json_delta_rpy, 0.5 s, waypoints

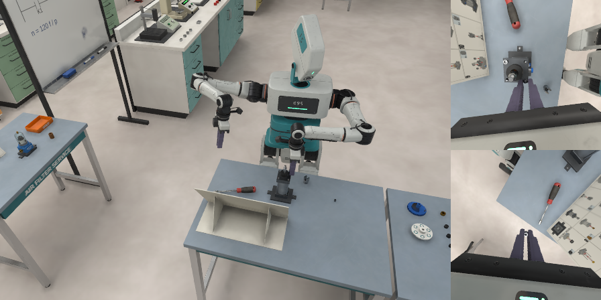R 375 -373 261, 6 -12 -99, 92 40 0, 9. L 407 6 163, 0 0 -100, -100 -7 0, 14. Base. Camera 1636 -54 1348, -74 -17 -65, -20 98 -3

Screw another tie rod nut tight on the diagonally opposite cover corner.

{"right": {"position": {"x": 0.0, "y": -0.1, "z": 0.0}, "grip": 0.00}, "left": {"position": {"x": -7.0, "y": -5.7, "z": -0.2}, "rotation": {"roll": -0.1, "pitch": -0.3, "yaw": 67.1}}}
